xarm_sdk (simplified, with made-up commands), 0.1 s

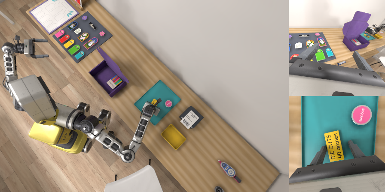R 319 -562 19, 40 -11 -91, -25 -97 0, 71. L 439 267 215, 48 -82 -31, -87 -50 0, 110. Base. Camera 93 -560 1130, 24 8 -97, 31 -95 0
right.set_servo_cartesian([318.5, -562.1, 19.2, 179.8, -24.7, -14.2])
right.set_gripper_position(552)
left.set_servo_cartesian([439.1, 267.0, 215.2, -179.9, -72.1, -60.1])
left.set_gripper_position(850)
base.move(0.0, 0.0, 0.0)

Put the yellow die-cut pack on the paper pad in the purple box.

right.set_servo_cartesian([318.5, -562.1, 19.2, 179.8, -24.8, -14.3])
right.set_gripper_position(390)
left.set_servo_cartesian([439.4, 266.8, 215.2, -179.9, -72.1, -60.1])
